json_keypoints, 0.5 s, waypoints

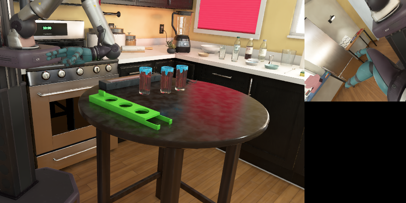R 378 -154 1123, -5 -99 -15, -100 6 0, 96, tips 15 -12 123, 23 106 124, 6 106 125, -10 40 66, -21 39 60. Base. Camera 1013 -998 1308, -27 91 -33, 95 30 6
{"arm": {"points": [384.2, -35.5, 1141.0, 435.6, -157.3, 1123.5, 319.7, -150.8, 1123.2], "thumb": [15.0, -12.3, 123.0], "index": [23.2, 105.5, 124.3], "middle": [6.1, 106.3, 125.3], "ring": [-10.1, 39.7, 66.2], "little": [-21.1, 38.8, 60.0]}, "base": [0.0, 0.0, 0.000]}

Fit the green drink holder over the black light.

{"arm": {"points": [384.3, -35.3, 1141.1, 435.6, -157.1, 1123.6, 319.8, -150.6, 1123.2], "thumb": [14.9, -12.0, 123.1], "index": [22.6, 105.6, 124.3], "middle": [5.4, 106.3, 125.3], "ring": [-10.2, 40.0, 66.0], "little": [-21.4, 39.0, 60.6]}, "base": [18.0, 61.9, -0.095]}
